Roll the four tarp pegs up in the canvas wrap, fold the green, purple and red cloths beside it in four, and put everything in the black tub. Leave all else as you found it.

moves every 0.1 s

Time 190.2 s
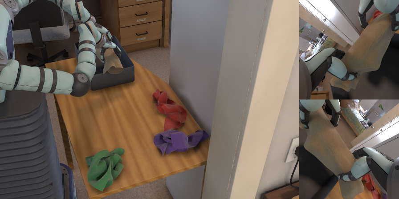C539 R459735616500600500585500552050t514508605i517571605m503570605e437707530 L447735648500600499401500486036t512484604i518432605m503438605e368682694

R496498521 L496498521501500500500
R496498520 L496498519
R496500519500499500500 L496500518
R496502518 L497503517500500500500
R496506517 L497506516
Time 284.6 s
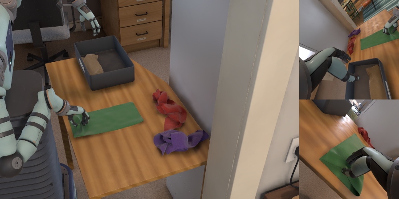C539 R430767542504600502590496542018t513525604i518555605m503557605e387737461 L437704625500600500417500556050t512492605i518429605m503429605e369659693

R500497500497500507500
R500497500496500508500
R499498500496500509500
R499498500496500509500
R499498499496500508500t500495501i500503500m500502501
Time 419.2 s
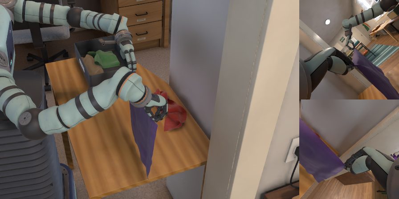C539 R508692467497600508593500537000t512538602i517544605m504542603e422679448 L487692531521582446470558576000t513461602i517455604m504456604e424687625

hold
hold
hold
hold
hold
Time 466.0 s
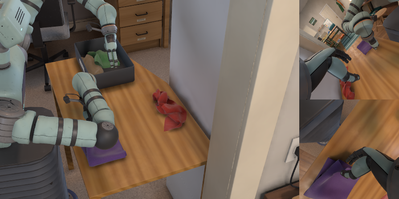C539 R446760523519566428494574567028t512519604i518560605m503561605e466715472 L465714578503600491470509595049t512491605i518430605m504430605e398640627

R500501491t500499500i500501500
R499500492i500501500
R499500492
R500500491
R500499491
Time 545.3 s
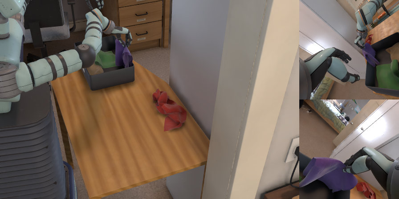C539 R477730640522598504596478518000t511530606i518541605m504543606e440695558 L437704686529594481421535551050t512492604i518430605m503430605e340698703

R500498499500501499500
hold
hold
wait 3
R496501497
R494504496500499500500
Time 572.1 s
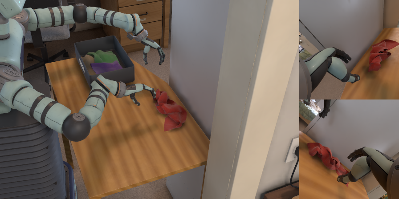C539 R500746556549586510585450518059t513504604i518576605m503576605e443708475 L509735609502593464400504506050t512492604i518430605m503430605e420703667

L508491479507499496500e513485480
L503494489504499497500e507492489
hold
hold
hold
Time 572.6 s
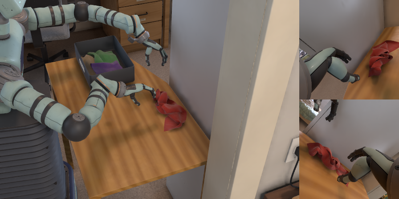C539 R500746556549586510585450518059t513504604i518576605m503576605e443709475 L511734605505595469400507506050t512492604i518430605m503430605e424698662

hold
hold
L499498500
hold
L498498501
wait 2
L498501499t500498500
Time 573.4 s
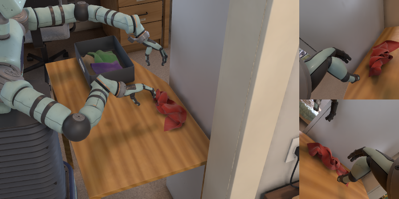C539 R500746556549586510585450518059t513504604i518576605m503576605e443709475 L511734605505595469400507506050t512492604i518430605m503430605e424698662

L499512496t501497500i500501500m500501500
L500523492t501491500i500505500m500503500
L500527491t500495500m500505500
L500527491t500495500i500505500m500505500
L500524492t500496500i500505500m500505500
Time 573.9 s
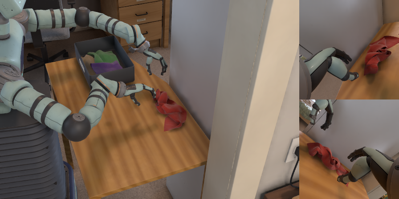C539 R500746556549586510585450518059t513504604i518576605m503576605e443709475 L511745601505595469400507506039t513486604i518435606m503434605e424704659

L499521492499500500500i500505500m500505500
L499518493t500499500i500502500m500501500
L500518494t500493499i500505499m500503499
L500517495t499500500i500502500m500501500
L499515495t500495499i500505499m500503500
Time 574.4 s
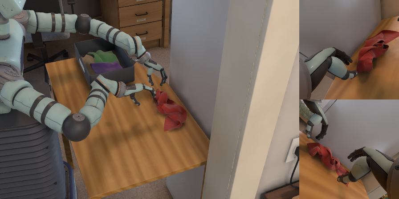C539 R500746556549586510585450518059t513504604i518576605m503576605e443709475 L512757597505595468400507506028t513480604i518441605m503439605e425711655

L498513495t500501500i500499500m500501500
L499512496t500498500i500501500
L499510497t500502501i500498501
L499508496
L499504498i500499500
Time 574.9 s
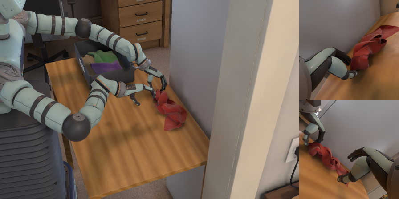C539 R500746556549586510585450518059t513504604i518576605m503576605e443709475 L512764595505595468400507506028t513481604i518441606m503440605e425715651

hold
hold
hold
Lt500494500i500505500m500504501
hold
Lt500494500i500505500m500505500
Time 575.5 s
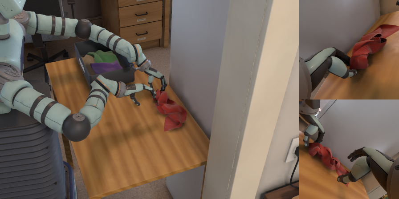C539 R500746556549586510585450518059t513504604i518576605m503576605e443709475 L512764595505595468400507506020t513476605i518445605m503443606e425715651

Lt500495500i500505500m500506500
Lt500495500i500505500m500506500
Lt500495500i500505500m500505500
Lt500495500i500505500m500506500
Lt500495500i500506500m500506500
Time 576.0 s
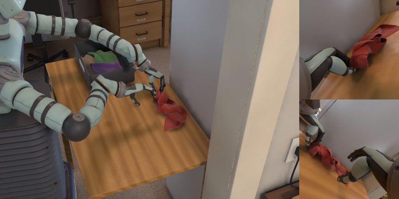C539 R500746556549586510585450518059t513504604i518576605m503576605e443709475 L512764595505595468400507506007t513470605i518451606m503451606e425715651

Lt500495500i500506500m500506500
Lt500495500i500506500m500506500
Lt500494500i500506499m500506500
Lt500492499i500507498m500507499
Lt500490498i499506498m500504498
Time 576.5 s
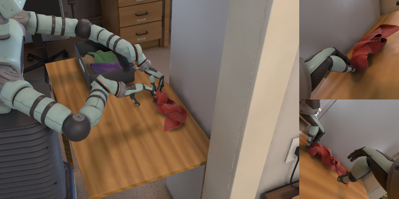C539 R500746556549586510585450518059t513504604i518576605m503576605e443709475 L512764595505595468400507506000t513468606i519457606m503459607e425715651

Lt501482494i498511496m501506497
Lt502473490i497517492m501509495
Lt503471488i497519491m501510495
R496497500500498501500i500499500 L498495500
R490496499501495501500 L499489499501501499500i497517492
R486495499502493502500t500501500m500499500 L499483498502502499500
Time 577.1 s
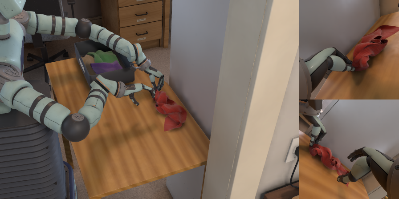C539 R498745556548587512584450520059t513503604i518575605m503576605e443708473 L512763595505595469400507506000t512466606i518460605m505461605e425714651

R485495498502492502500 L499480497502502499500t503473489
R485495498502492502500i500499500m500498500 L498478496503503497500e503487499
R486495498502492502500 L498476495506506494500
R486495499502492502500t500501500i500498500 L498473494509509493500
R486495499501492502500 L497472493510510493500
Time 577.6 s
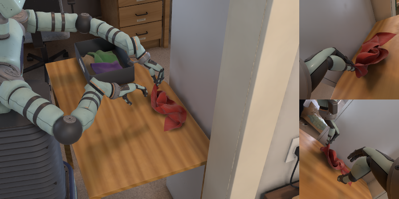C539 R490743555542588522582453531057t513504604i518574605m503574605e438703466 L512751592510597478402514517000t512465606i519461604m505461606e427707652

R486495499501492502500t500502500m500499500 L496470493510510492500
R486495498502492502500 L495469494509510492500
R485495498502492503500i500499500m500498500 L495468494509510493500
R485495499502492503500m500499500 L495467495509510493500
R486495499502492502500t500502500i500499500m500499500e493489492 L494468497510510492500
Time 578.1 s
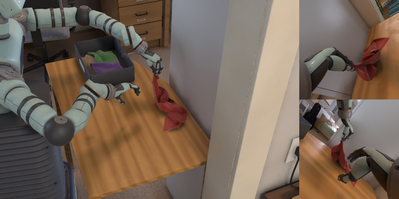C539 R483741555534589531579455542054t513506604i518572605m503572605e433698459 L511735589521598493410522538000t512465606i518461604m505460606e427698653

R486496499502492502500m500499500 L493468498510510492500
R486495499502492502500t500503500i500498500 L492466499510511492500
R486495498502492502500t500501500m500499500 L491465498510511492500
R486495499502492502500t500501500m500498500 L490465498510511492500e498479503
R486495499501492502500 L490465498510511491500
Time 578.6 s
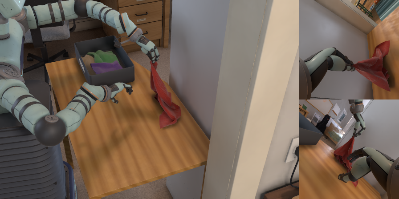C539 R475740554526588539573456552050t513508604i518570605m503571605e428693455 L508717588536593506424525560000t511465606i518462604m505460606e426688656

R486495499501492502500t500501500i500499500 L490466499511511491500
R486495499502492503500 L490467499511510492500
R486495499502492503500t500501500i500499500m500499500 L490468499510510492500
R486495499502492502500 L491470499510511492500
R486495499502492502500t500503500i500498500 L492472499510510493500
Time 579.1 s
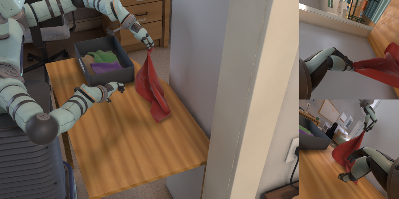C539 R468738553516588545567457561048t513509604i518569605m503569605e424688451 L504699587553584515442522579000t511464605i518462604m505460606e424678658

R486496499502492502500t500507500i500495500m500498500 L492474500508508494500
R489497499501494502500t500503500i500498500m500499500 L493475499506507495500
R494497500t500499500i500501500 L493476499506506495500
L493476500506506495500
L493478500506506495500
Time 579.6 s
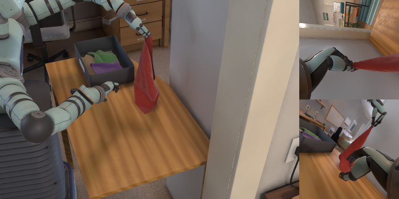C539 R464737552509588547562458566044t513512604i518568605m503568605e422685450 L501686587563576518456516588000t511464605i518462604m505460606e423672658

L494478500506506495500
L494479500506507495500
L494479500506507495500
L494480500507506495500
L494482501507506495500
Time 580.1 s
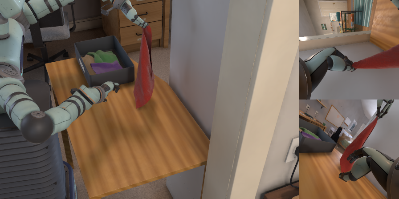C539 R464737552509588547562458566045t513511604i518568605m503568605e422685450 L499675586572567518468508594000t511464605i518462604m505460606e421667658

L495483501506506495500
L495483500506507495500
L495484500506507495500
L496489501505505496500
L497494501
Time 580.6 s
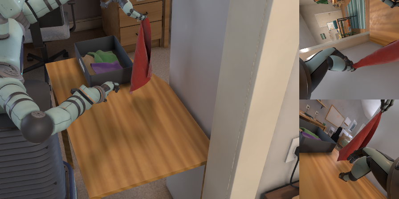C539 R464737552509588547562458566045t513511604i518568605m503568605e422685450 L497668586580558517480500598000t511464605i518462604m505459606e420665658

hold
hold
hold
hold
R498499502
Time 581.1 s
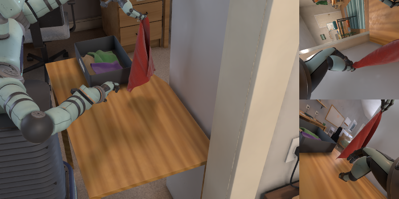C539 R464737552509588547562458566045t513511604i518568605m503568605e422685450 L497667586580558517480499598000t511464605i518462604m505459606e420664658

L499498502
R498499502
hold
L498499501
hold
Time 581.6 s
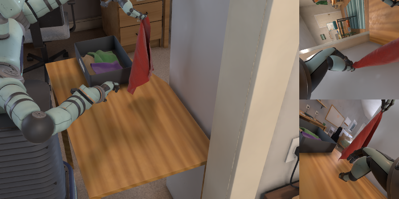C539 R463737553509588547562458566045t513511604i518568605m503568605e422686450 L497667586580558517480500598000t511464605i518462604m505459606e420665658

hold
hold
hold
hold
hold
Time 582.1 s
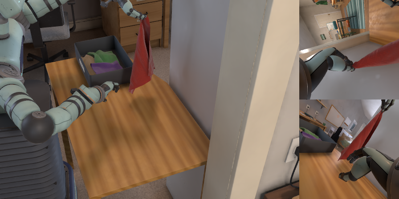C539 R463737553509588547562458566045t513511604i518568605m503568605e422686450 L497667586580558517480500598000t511464605i518462604m505459606e420665658

hold
hold
hold
hold
hold
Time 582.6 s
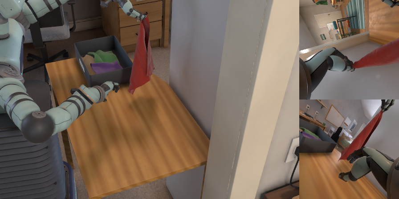C539 R463737553509588547562458566045t513511604i518568605m503568605e422686450 L497667586580558517480500598000t511464605i518462604m505459606e420665658

hold
hold
hold
hold
hold
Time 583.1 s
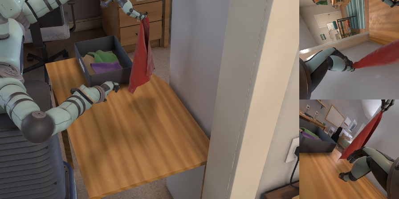C539 R463737553509588547562458566045t513511604i518568605m503568605e422686450 L497667586580558517480500598000t511464605i518462604m505459606e420665658

hold
hold
hold
hold
R503496501504503502500i500499500m500499500 L498498501500498499500
R507493502508506503500t500501500 L498497500500496499500
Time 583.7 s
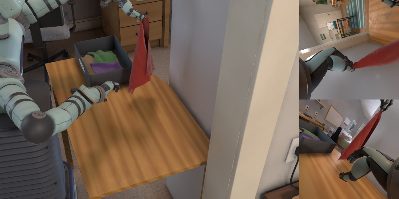C539 R464737553509587549564457564044t513511604i518568605m503568605e422687450 L497667586580558518479500598000t511464605i518462604m505459606e420664658

R508492502510507504500 L498496500500496500500
R507492502510507504500 L498497500500495500500
R508492503510507504500t500505500i500497500m500498500 L498497500500495500500
R508492503510508504500t500501500i500498500 L498496500500495500500
R508493503510508504500t500504500i500497500 L498496501500494500500e500492493
